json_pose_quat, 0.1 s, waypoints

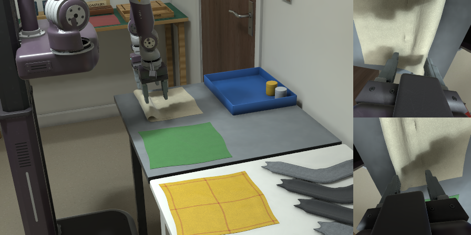R 331 -67 66, 6 8 -99, 100 0 6, 58. L 331 72 67, 7 -8 -99, -100 0 -7, 60. Base. Camera 21 -1671 766, 21 88 -43, 97 -25 -5
{"right": {"position": [0.331, -0.067, 0.066], "rotation": [0.006, -0.704, -0.708, -0.051], "gripper": 0.058}, "left": {"position": [0.331, 0.072, 0.067], "rotation": [0.004, 0.704, -0.708, 0.051], "gripper": 0.060}, "base": [0.000, 0.000, 0.000]}

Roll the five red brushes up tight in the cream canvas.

{"right": {"position": [0.318, -0.060, 0.053], "rotation": [0.007, -0.704, -0.708, -0.043], "gripper": 0.060}, "left": {"position": [0.318, 0.068, 0.054], "rotation": [0.003, 0.704, -0.708, 0.043]}, "base": [-0.001, 0.000, 0.000]}
